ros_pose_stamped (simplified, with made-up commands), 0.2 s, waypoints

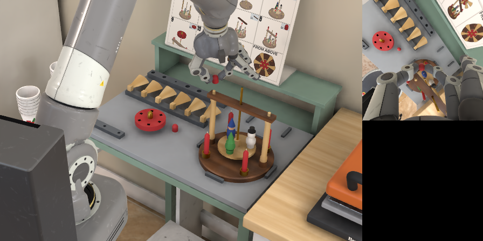R 674 -116 236, 32 5 -95, 53 -83 14, 13, tips 0 -22 175, 30 98 176, 0 15 178, -30 103 173. Camera -658 -502 1095, 76 28 -59, 35 -94 2
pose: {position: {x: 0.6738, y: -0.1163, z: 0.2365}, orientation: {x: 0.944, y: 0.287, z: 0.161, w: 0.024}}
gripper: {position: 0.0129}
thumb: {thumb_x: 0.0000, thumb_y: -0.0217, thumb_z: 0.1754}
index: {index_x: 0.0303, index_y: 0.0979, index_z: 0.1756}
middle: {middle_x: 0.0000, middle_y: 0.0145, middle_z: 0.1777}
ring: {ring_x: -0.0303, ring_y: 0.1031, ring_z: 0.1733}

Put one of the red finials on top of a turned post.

pose: {position: {x: 0.6486, y: -0.1230, z: 0.2475}, orientation: {x: 0.926, y: 0.340, z: 0.162, w: 0.014}}
gripper: {position: 0.0001}
thumb: {thumb_x: 0.0000, thumb_y: -0.0143, thumb_z: 0.1728}
index: {index_x: 0.0303, index_y: 0.0978, index_z: 0.1757}
middle: {middle_x: 0.0000, middle_y: 0.0037, middle_z: 0.1728}
ring: {ring_x: -0.0303, ring_y: 0.1079, ring_z: 0.1701}
